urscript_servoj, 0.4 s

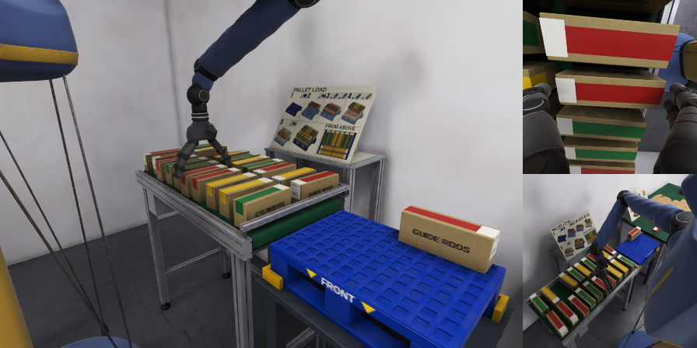R joints 73 51 -113 122 -63 -28 1, 497 -268 84, 0 0 -100, -91 42 0, 152, tips 0 -108 167, 15 106 168, -15 106 168. Torso joints 920. Base. Camera -343 -879 372, 87 39 -30, 41 -91 -2
servoj([1.2790, 0.8921, -1.9749, 2.1243, -1.1048, -0.4854, 0.0220])
rq_move(0)
set_thumb([0.000, -0.108, 0.167])
set_index([0.015, 0.106, 0.168])
set_middle([-0.015, 0.106, 0.168])
set_torso([0.920])
set_base([0.000, 0.000, 0.0000])

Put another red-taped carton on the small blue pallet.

servoj([1.2586, 0.8874, -1.9763, 2.1026, -1.0838, -0.4949, 0.0009])
set_index([0.015, 0.106, 0.169])
set_middle([-0.015, 0.105, 0.168])
set_base([0.000, 0.000, 0.0003])
